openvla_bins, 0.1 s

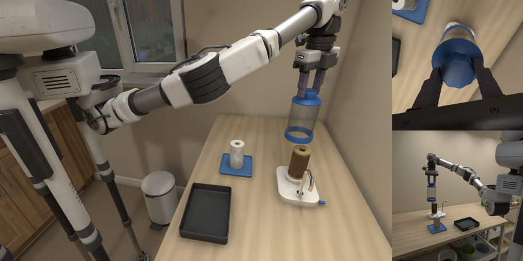R 335 -116 586, 7 86 51, 93 -24 29, 46. Base. Camera 555, -6 -86 -50

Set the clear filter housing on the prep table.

125 121 142 130 147 139 79 128 128 128
